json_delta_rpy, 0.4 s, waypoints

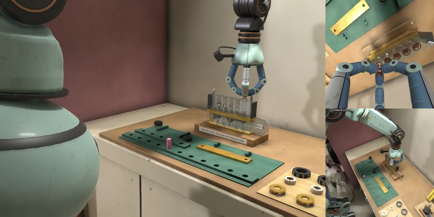R 558 -68 128, -1 0 -100, 86 50 -1, 7, tips 0 -12 132, 10 5 132, -10 5 132. Base. Camera -265 -565 341, 68 68 -26, 71 -70 1

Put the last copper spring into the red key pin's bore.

{"arm": {"position": {"x": -0.1, "y": -0.2, "z": -10.2}, "rotation": {"roll": 0.2, "pitch": 0.0, "yaw": 0.0}, "grip": 0.00, "thumb": {"thumb_x": 0.0, "thumb_y": 5.1, "thumb_z": -3.1}, "index": {"index_x": -7.4, "index_y": -4.1, "index_z": -4.8}, "middle": {"middle_x": 7.1, "middle_y": -4.2, "middle_z": -5.0}}, "base": {"forward": -0.4, "left": 0.1, "turn_left": 0.0}}
